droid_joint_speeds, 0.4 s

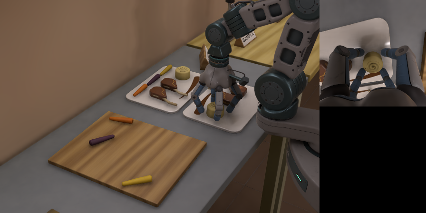R joints 22 17 -18 146 0 52 -37, 369 -186 33, 0 0 -100, 100 -3 0, 69, tips 0 -44 157, 44 0 157, 0 44 157, -44 0 157. Torso joints 551. Base. Camera 575 990 772, -2 -85 -53, -100 3 -1

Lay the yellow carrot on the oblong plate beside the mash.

[-0.05, 0.00, -0.13, -0.14, 0.00, 0.27, 0.03, 0.57, 0.000, 0.000, 0.000, 0.000, 0.000, 0.000, 0.000, 0.000, 0.000, 0.000, 0.000, 0.000, 0.000, 0.000, 0.000, 0.000]
